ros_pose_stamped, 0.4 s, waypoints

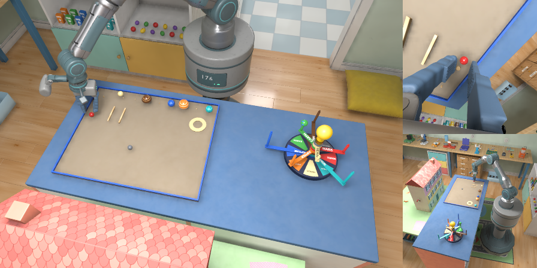R 514 -461 61, 5 -13 -99, 34 -93 14, 28. Base. Camera 1154 190 1009, -54 -14 -83, -22 97 -1
pose: {position: {x: 0.5138, y: -0.4613, z: 0.0612}, orientation: {x: 0.982, y: 0.175, z: 0.011, w: 0.070}}
gripper: {position: 0.0277}
base: {forward: 0.0000, left: 0.0000, turn_left: 0.000}

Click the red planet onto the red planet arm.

pose: {position: {x: 0.5152, y: -0.4670, z: 0.0502}, orientation: {x: 0.982, y: 0.174, z: 0.012, w: 0.076}}
base: {forward: 0.0000, left: -0.0001, turn_left: 0.000}
